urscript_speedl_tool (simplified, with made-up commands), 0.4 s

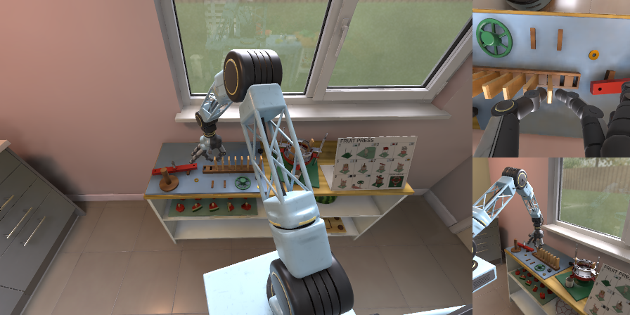R -125 799 753, 5 100 0, -100 5 -2, 15, tips 0 -21 176, 30 125 157, 0 17 178, -30 124 157. Camera 918, 0 72 69, 100 0 0

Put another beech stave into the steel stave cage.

speedl(in_tool([0.000, 0.000, 0.000, 0.00, 0.00, 0.00]), a=5)
rq_move(255)
set_thumb([0.000, 0.003, 0.000])
set_index([0.000, 0.000, 0.000])
set_middle([0.000, -0.007, -0.002])
set_ring([0.000, 0.000, 0.000])
